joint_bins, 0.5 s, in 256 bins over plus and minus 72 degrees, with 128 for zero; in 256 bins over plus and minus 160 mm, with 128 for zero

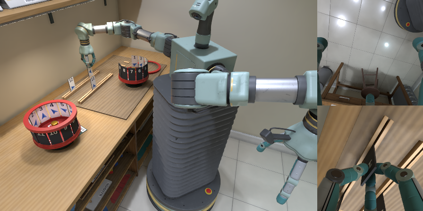R joints 98 71 -101 60 -120 107 -1, 453 -642 115, 0 0 -100, -71 71 0, 7, tips 0 -12 147, 11 6 146, -8 5 147. L joints 116 22 59 103 -72 -129 2, 165 586 340, 0 0 -100, 0 -100 0, 142, tips 0 82 147, 71 -41 147, -71 -41 147. Torso joints 319. Base. Camera 587 713 759, -36 -71 -61, -90 43 3

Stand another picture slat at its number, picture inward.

162 142 118 171 100 172 114 7 128 140 122 114 120 118 141 120 118 128 128 128 128 128 128 128 255 128 128 128 128 128 128 128 128 128 128 128 128 128
